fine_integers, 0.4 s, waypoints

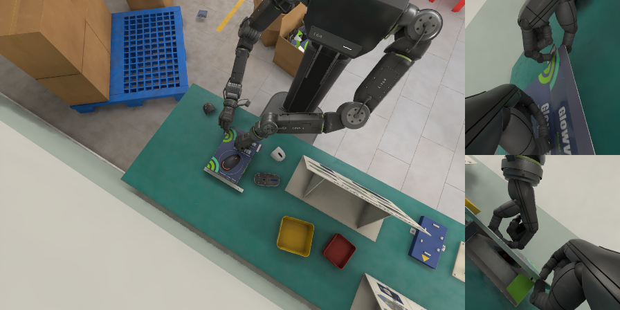R 533 -222 829, 69 22 -69, 66 21 72, 0, tips 16 31 90, 16 43 90, 5 37 53, -9 36 47, -18 35 43. L 566 -125 823, 31 15 -94, -49 87 -2, 0, tips 14 -32 89, 17 -41 90, 5 -37 54, -8 -36 48, -18 -35 44. Base. Camera 868 10 1776, -26 -16 -95, -51 86 -1
53343,-22237,82910,14877,20373,8687,0,1600,3120,8961,1611,4319,9031,538,3744,5299,-891,3565,4726,-1821,3469,4311,56570,-12502,82343,-7134,27073,976,0,1425,-3198,8913,1655,-4150,8950,550,-3719,5360,-847,-3590,4807,-1837,-3475,4358,0,0,0

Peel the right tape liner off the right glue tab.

53512,-23528,82415,14848,20535,8587,0,1778,4579,7910,1913,3005,8335,537,3750,5298,-862,3541,4743,-1760,3389,4371,56649,-12418,82038,-7246,27048,1197,0,1527,-4004,8617,1800,-3422,8676,550,-3780,5390,-867,-3593,4735,-1838,-3486,4386,0,21,1
